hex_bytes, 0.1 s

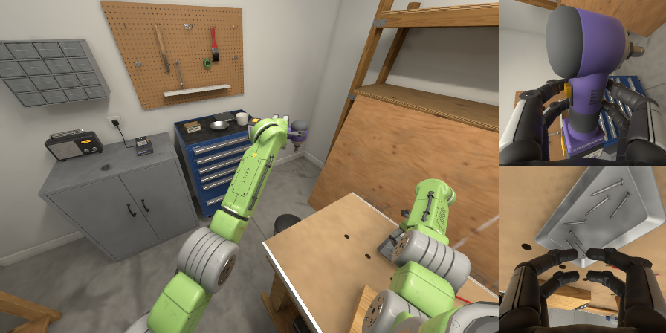R 587 653 297, -7 94 -34, 98 1 -19, 10, tips 18 -13 131, 18 13 131, -18 13 130, -18 -13 130. L 124 305 611, 31 36 88, -3 93 -37, 44, tips 18 38 146, 18 -22 145, -18 -24 145, -18 32 146. Base. Camera 704, 0 62 78, 100 0 0

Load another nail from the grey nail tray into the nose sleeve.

80880280F804801807E9C800800800800800800800800800800800800800801807800800800C41800800800800800800800800800800800800800800800
